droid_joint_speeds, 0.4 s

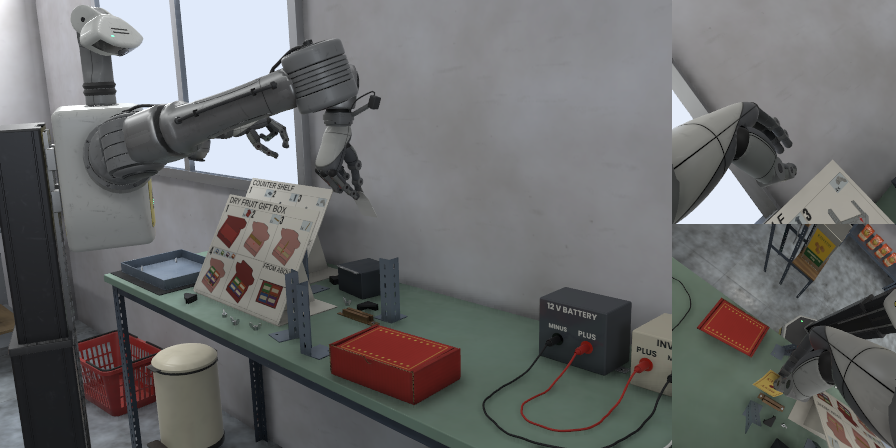R joints 95 64 -75 126 110 -88 -119, 544 -164 352, 51 20 -84, -79 -29 -54, 0, tips 18 44 134, 18 55 135, 7 49 68, -12 46 60. L joints -32 91 17 136 -1 -37 92, 538 430 393, 64 0 -77, -77 0 -64, 24, tips 15 -31 135, 25 -71 135, 7 -71 135, -11 -43 71. Torso joints 783. Base. Camera 19 -1554 613, 32 92 -22, 94 -33 -5

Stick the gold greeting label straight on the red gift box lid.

[-0.18, 0.63, 0.07, 0.26, 0.00, -0.03, -0.50, 1.00, 0.000, 0.000, 0.000, 0.000, 0.000, 0.000, 0.000, 0.000, 0.000, 0.000, 0.000, 0.000, 0.00, 0.00, 0.00, 0.00, 0.00, 0.00, 0.00, 0.77, 0.000, 0.000, 0.000, 0.000, 0.000, 0.000, 0.000, 0.000, 0.000, 0.000, 0.000, 0.000, 0.001, 0.000, 0.000, 0.000]
